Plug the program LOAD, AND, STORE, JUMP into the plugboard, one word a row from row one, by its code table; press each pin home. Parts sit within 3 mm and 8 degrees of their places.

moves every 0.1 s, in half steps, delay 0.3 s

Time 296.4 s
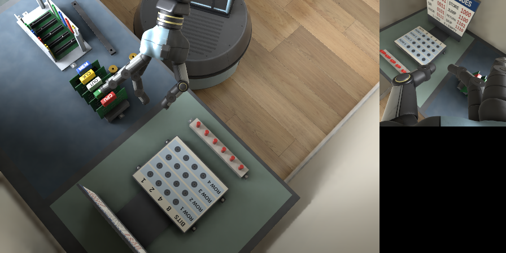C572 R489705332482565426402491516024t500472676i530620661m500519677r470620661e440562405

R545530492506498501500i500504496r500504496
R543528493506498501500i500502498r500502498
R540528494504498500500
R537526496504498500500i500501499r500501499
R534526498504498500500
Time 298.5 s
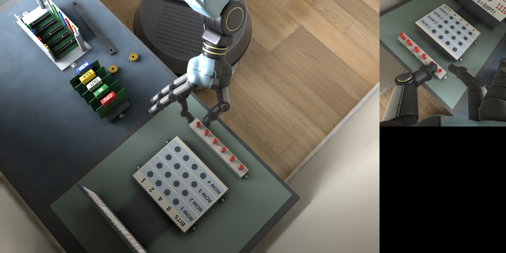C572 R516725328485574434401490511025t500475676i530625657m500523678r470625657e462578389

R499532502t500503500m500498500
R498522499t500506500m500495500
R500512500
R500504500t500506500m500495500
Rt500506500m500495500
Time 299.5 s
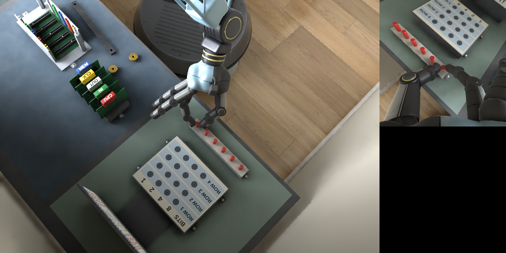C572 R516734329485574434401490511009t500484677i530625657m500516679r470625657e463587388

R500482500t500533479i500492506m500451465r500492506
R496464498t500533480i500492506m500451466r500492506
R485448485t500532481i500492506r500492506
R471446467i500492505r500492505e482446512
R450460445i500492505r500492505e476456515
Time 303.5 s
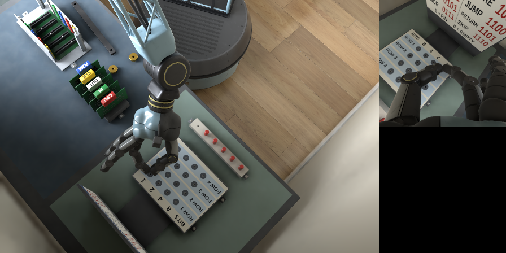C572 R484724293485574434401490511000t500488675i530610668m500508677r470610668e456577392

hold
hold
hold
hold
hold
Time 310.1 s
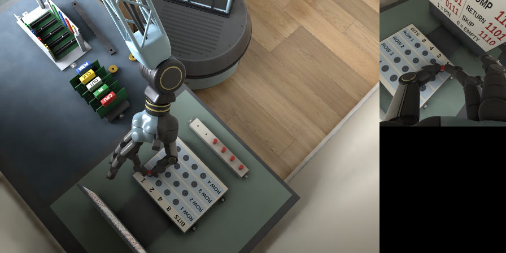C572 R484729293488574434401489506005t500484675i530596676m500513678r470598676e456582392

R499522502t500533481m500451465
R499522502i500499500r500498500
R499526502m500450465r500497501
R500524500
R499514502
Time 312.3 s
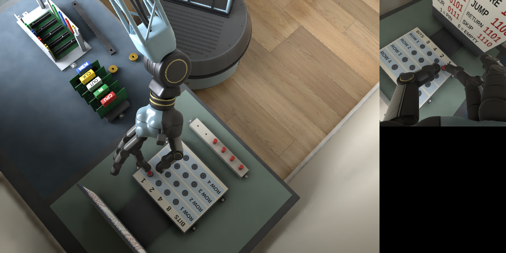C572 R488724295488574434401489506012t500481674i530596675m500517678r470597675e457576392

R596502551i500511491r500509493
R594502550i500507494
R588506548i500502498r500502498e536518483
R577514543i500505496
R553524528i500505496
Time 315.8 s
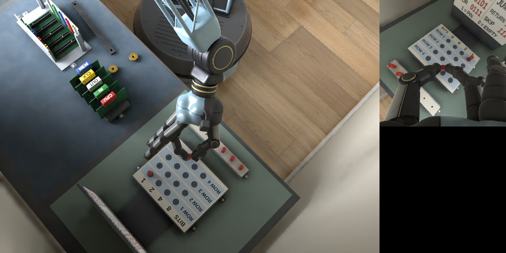C572 R507723301486574434401489509005t500484675i530606671m500513677r470603673e466575387

R491518491
hold
Ri500498501
hold
hold
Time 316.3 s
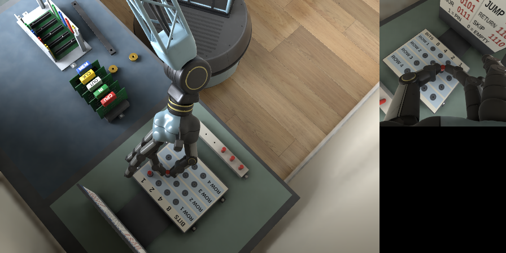C572 R496726292485574435401490510005t500484675i530597675m500513677r470603673e464579388

R502504501
R501510503
R501516503
R499518502
hold
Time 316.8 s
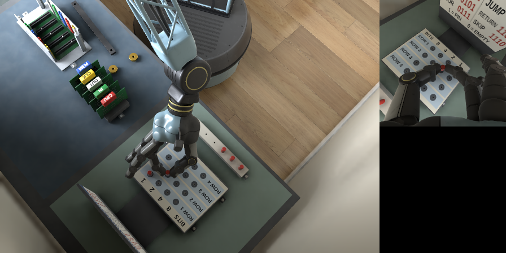C572 R496727292485574435401490511005t500484675i530595676m500513677r470603673e464579388

hold
R500504500
hold
Rt500521490i500501500m500467482
R499510502500500500500t500531483i500501499m500454469r500506496
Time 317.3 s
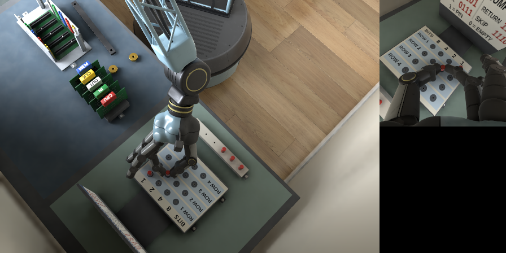C572 R496729292485574434401489510005t500484675i530595676m500513677r470603673e464582387

R499518502t500532482m500452467r500505497
R499522502i500499500
R500522500t500532482
R500526500
R499526502
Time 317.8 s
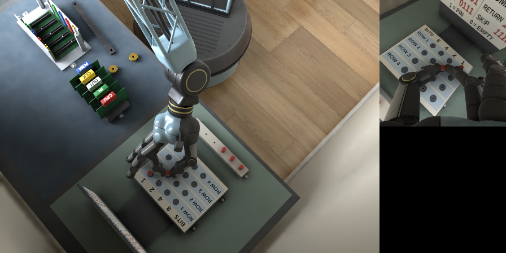C572 R496731292485574434401489511004t500485675i530595676m500513677r470605672e464583387

R499514502e492512503
R499508502e494504504
R499502502
R499496502
hold
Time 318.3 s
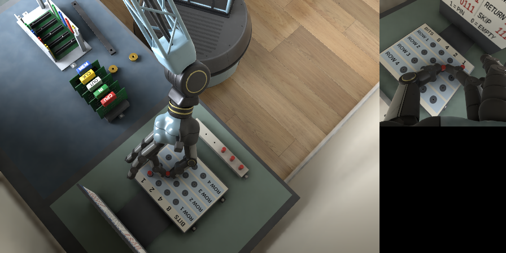C572 R496732292485573434401490511004t500486674i530595676m500513677r470608670e463586388

R500496500
hold
hold
Rt500517492m500473486
R499498502t500501500m500499500
Rt500499500m500501500
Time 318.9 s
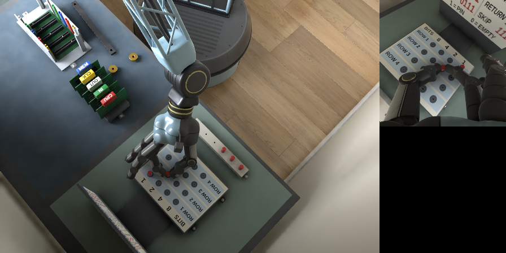C572 R496732292485574434401490510004t500485675i530595676m500513677r470608670e463585388

R500496500
R498480499t500500499
R504460502t500500499m500500499
R527452514t500496499i500502499m500504499r500501499
R555462529t500492500i500515492m500507500r500508494
R584480537t500493501i500517491m500507501r500511492
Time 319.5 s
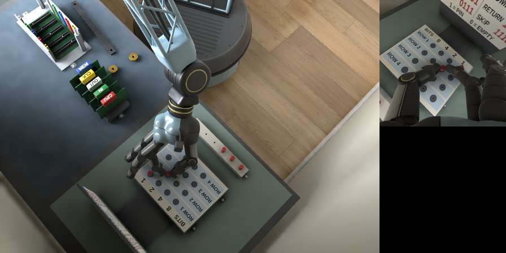C572 R496729292485574434401489511009t500483675i530595676m500515678r470608670e463583388

R599494544t500495501i500516490r500510492
R603500548t500497501i500515490
R602500547i500513490r500505496
R594506544i500510492r500507494
R585514540r500507494
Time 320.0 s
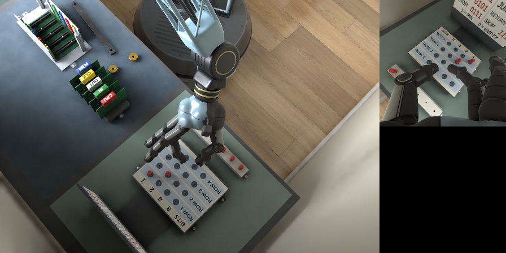C572 R516722302485574434401490510023t500476675i530614665m500522678r470614666e471576385

R560526529i500505496
R532532516r500505496
R511522505
R502508501
Rr500505496
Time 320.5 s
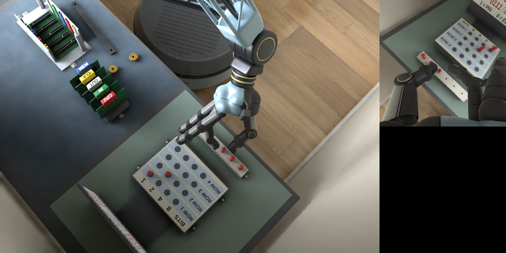C572 R534726310485574434401489511024t500475675i530622659m500522678r470615665e481580381

Rr500505496
R498502499
R498508499
R498518499
R498526499
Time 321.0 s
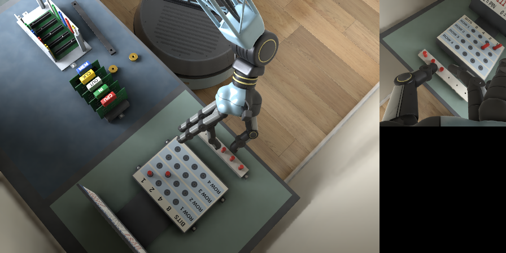C572 R534728310485574434401489511024t500475675i530625657m500522678r470623659e482582381

R500530500t500501500m500498500
R501524503t500504500m500495500
R502514501
R500504500t500504500m500495500
R500502500t500504500m500495500e494506499
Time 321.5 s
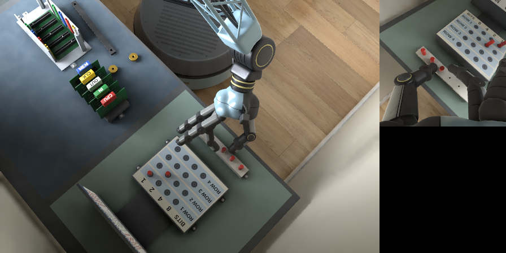C572 R534734310485574435401489511023t500476675i530625657m500522678r470625657e482586380

Rt500504500m500495500
Rt500504500m500495500
Rt500504500m500495500
Rt500503499i500498501m500494497r500499501
R498496499t500509496i500495504m500483492r500495504
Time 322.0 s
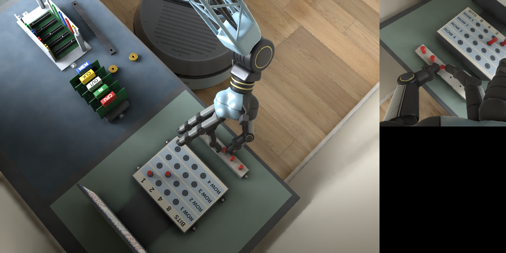C572 R534735310485574434401489511010t500481676i530625657m500515678r470625657e482589381

R498478499t500516492i500493506m500474486r500493506
R495458498t500518492i500492506m500473486r500493506
R471442492i500492506r500492506
R439444484i500492506r500492506
R407462474i500492505r500492506
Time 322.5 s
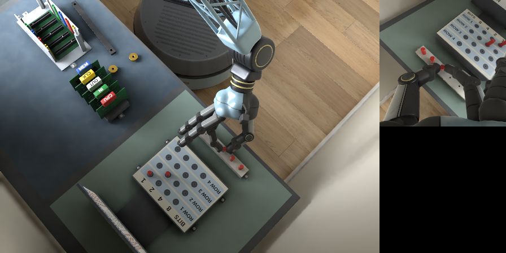C572 R534732310485574434401490510006t500483675i530620661m500512677r470620661e482588381

R390482471i500492505r500492505
R384496471i500492505r500492505
R385498469i500492505r500495503
R388502470i500492505r500494503
R400504473i500491504
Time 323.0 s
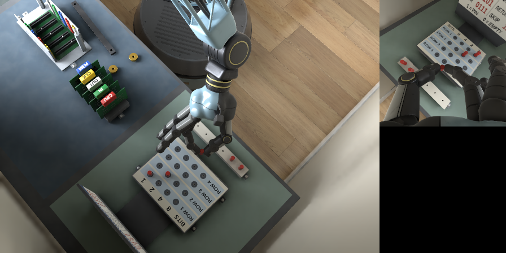C572 R515723305485574434401489511005t500483675i530608669m500512677r470608670e471576385

R427514481
R458522490i500495502r500495502
R484518497
R496506498r500495502
hold
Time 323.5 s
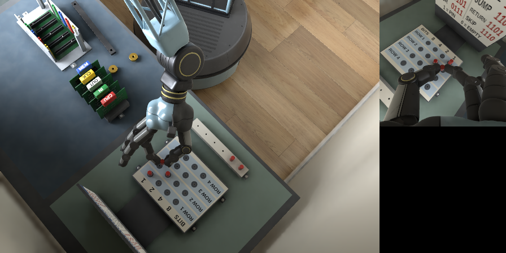C572 R491725299485574435401490510005t500483675i530596675m500512677r470600674e459575391

hold
R500506500
R501514503
R501518503
R499518502
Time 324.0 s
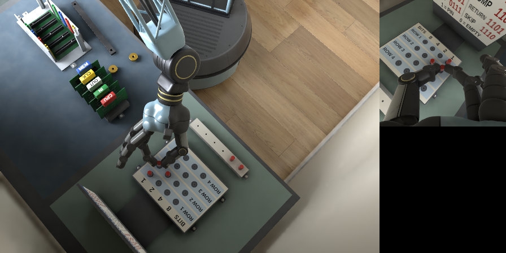C572 R490726298485574434401489510005t500483675i530594676m500512677r470595676e458578391

hold
R499506502
hold
hold
R500510500t500521490i500501500m500468483r500501500e495512502
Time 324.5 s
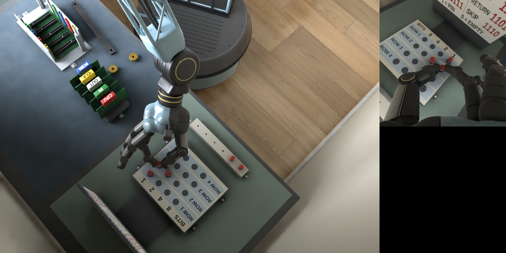C572 R490729299485574434401490511005t500483675i530594676m500512677r470595676e458581391

R500516500t500531483i500502499m500455470
R497522501t500532481i500501500m500453467
R499524502t500532482r500499500
R499526502i500499500
R497524501
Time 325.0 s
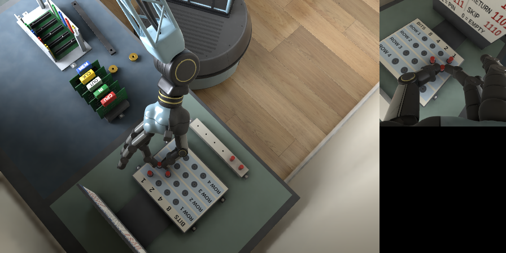C572 R490731298485574434401490511004t500484674i530596676m500512677r470596676e457582391

R497514501i500499500m500452466
R497508501
R497502501
R499496502
hold
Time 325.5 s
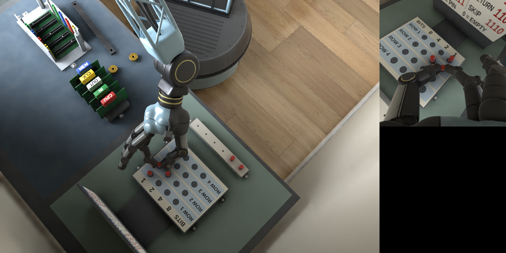C572 R490732298485573434401490510004t500485674i530594676m500512677r470595676e457584391

hold
R498498499t500524488m500462477
R498500499t500509497m500486494
Rt500499500m500500501
R500496500m500501500
R500480500t500500499
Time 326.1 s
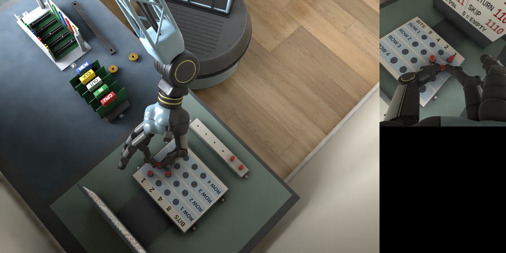C572 R490732299485574434401490510005t500484674i530595676m500512677r470595676e457583391

R504462500t500500499m500500499
R525454502t500498499m500502499
R554460506503500499500t500493500i500510495m500508500r500510495
R584478509504502500500t500493501i500517491r500517491
R601490510506502501500i500517491m500507501r500517490
R611500512507502499500t500497501i500516490r500516489
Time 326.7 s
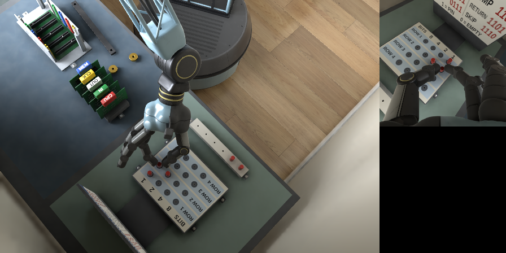C572 R491725299485574434401490511008t500482674i530595676m500514677r470595676e458578391

R609500511509500500500i500514490r500514490
R608500513509500500500t500499501i500511491
R609498511507502499500r500507495e573498478
R601504510507502499500e565510481
R587514510i500505496
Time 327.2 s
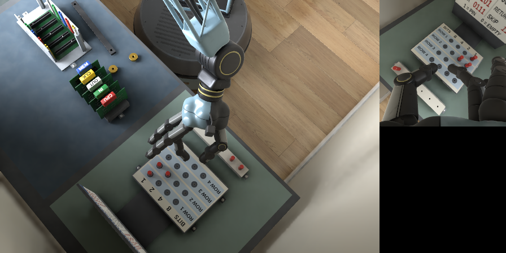C572 R516723301485577438401490511024t500475675i530617663m500522678r470618662e474573384

R558524506i500503497r500502498
R533530504i500504496
R509520500
hold
R499500502r500503497
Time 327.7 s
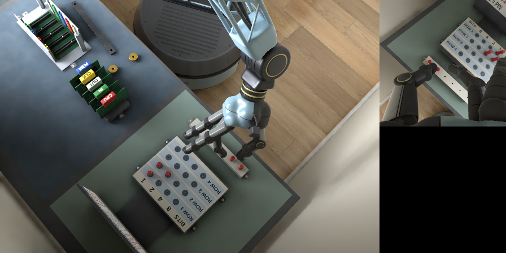C572 R539725304485580442401490511025t500475676i530623658m500523678r470623659e490576379

hold
hold
R500508500
R499518502
R499528502
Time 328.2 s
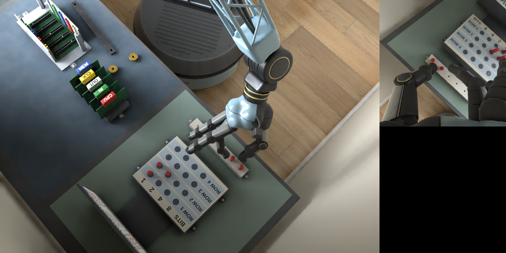C572 R540728304485580442401490511024t500475676i530625657m500523678r470623659e491579379

R500530500t500502500m500498500r500502498
R500524500t500505500m500495500
R499514502
R497504501t500505500m500495500
Rt500505500m500495500
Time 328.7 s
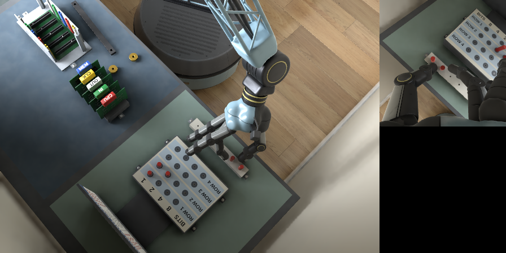C572 R540734304485580442401490511021t500476676i530625657m500521678r470622660e492584378

R500500500t500505500m500495500
Rt500505500m500495500
R500500500t500501500m500499500
Rt500506497i500497503m500489495r500502498
R500496500t500513494i500493506m500478489r500498502
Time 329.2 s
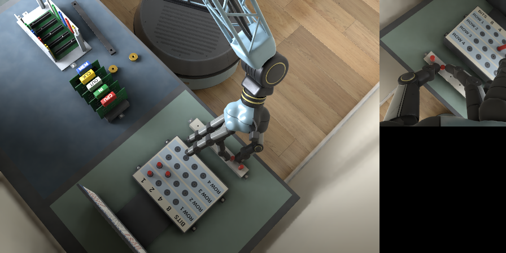C572 R540735304485580442401490511009t500483676i530625657m500515679r470621660e492585378

R500480500t500518491i500493506m500471485r500494505
R496460498t500517492i500492506m500473486r500492506
R477444483502506501500t500517492i500492506r500492506
R452444466502514501500i500492506r500493505
R429460447500524500500i500492505r500493505
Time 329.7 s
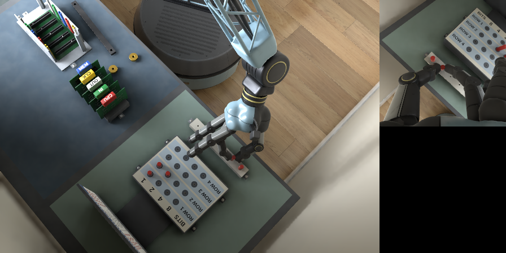C572 R540732304485580442401490511005t500484675i530619662m500513677r470618663e492583378

R416482439500532500500i500492505r500494504
R413494435500532500500i500492505
R421502441500528500500i500492505r500499500e488524501
R442512459500518500500i500492505r500499500e492532499
R467522477500510500500i500494503r500498501e499534497
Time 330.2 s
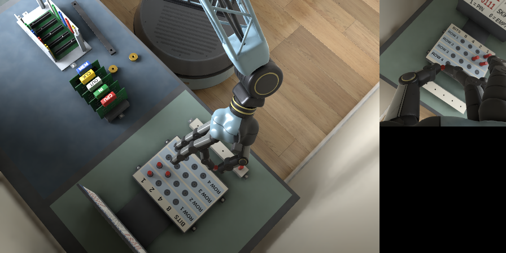C572 R525723293475580446405490529005t500484675i530607670m500513677r470607671e489575379

R487518490r500495503e501524498
hold
Ri500498501
hold
R500502500
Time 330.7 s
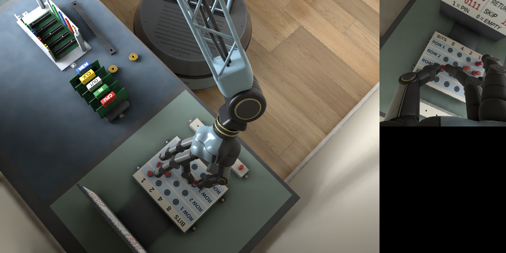C572 R514726285469581450409490540005t500484675i530597675m500513677r470603673e488582379

R499506502
R498512504
R498516504
R500518500
R500510500
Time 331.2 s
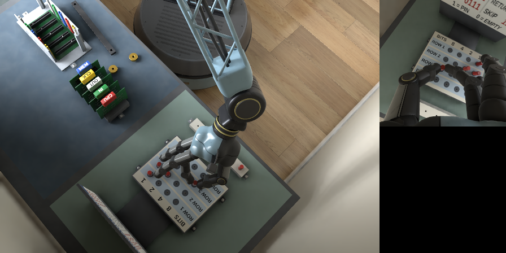C572 R514727286469581450409490540005t500484675i530596676m500513677r470601674e488583379

R499506502
hold
hold
R499510502t500525487i500501499m500461477r500500499
R499518502t500531482i500500499m500453468
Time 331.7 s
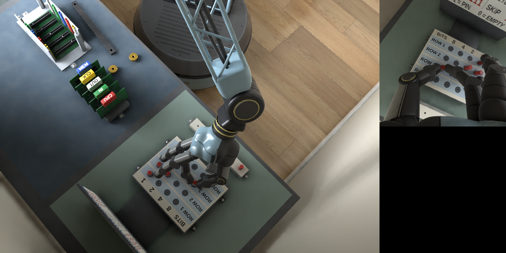C572 R514729286469580449409490540005t500484675i530596676m500513677r470601674e488585379

R499524502t500532482m500452467r500499500
R498524499i500499500r500496502
R499526502r500495502
R499526502
R497518501
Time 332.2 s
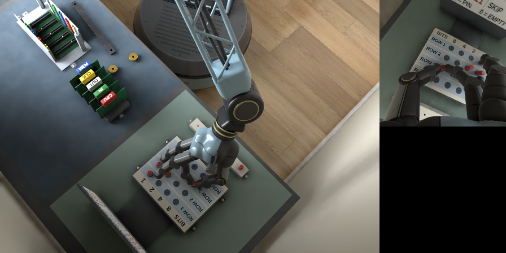C572 R514731286469580449409490540004t500486674i530595676m500513677r470600674e489586379

R497506501
R497500501
R497496501
R497496501
hold
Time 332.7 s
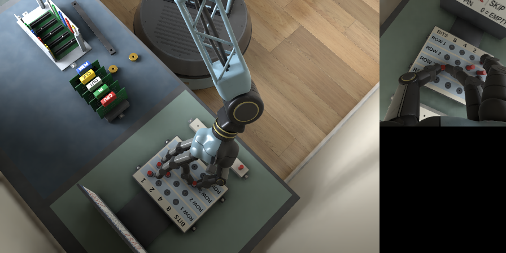C572 R514732286469580449409490539004t500486674i530595676m500513677r470596675e489587379

hold
Rt500517492m500473486
R498500499t500501500m500499500r500501500
Rt500499500m500501500r500501500
R500496500r500499500
R498478499t500500499r500499500
R504456502t500500499m500500499
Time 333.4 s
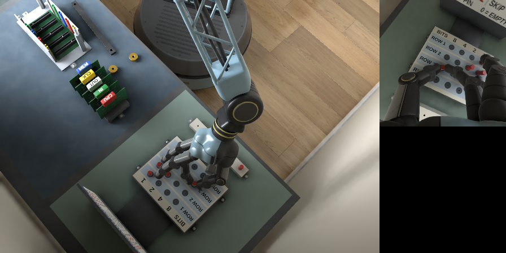C572 R514732286469581449409490539007t500484675i530595676m500514678r470597675e489587379

R531450514500494500500t500496499i500502499m500504499r500502499
R567462527500486500500t500493501i500514493m500508501r500514493
R595482538500478500500i500517491r500517491
R605494540500474500500i500520488m500505501r500520488
R604506542500472500500t500497501i500517488r500515489
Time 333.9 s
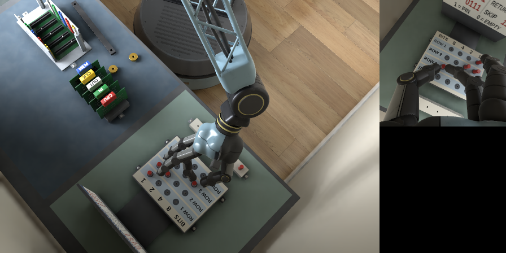C572 R520723288472580448407490535014t500480674i530598674m500518677r470599674e489578379

R593512537500476500500i500512490r500512491
R567526527500486500500i500507494
R536532514500494500500i500504497r500504496e518530495
R513524506e503526497
Rr500501499
